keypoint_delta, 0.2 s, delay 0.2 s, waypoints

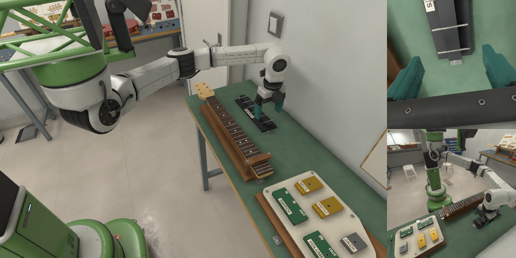R 253 583 700, 0 100 0, 94 0 35, 86. Base. Camera 662, -6 68 73, 100 9 0

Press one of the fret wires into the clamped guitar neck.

R501502499501501501501500501 B499500500
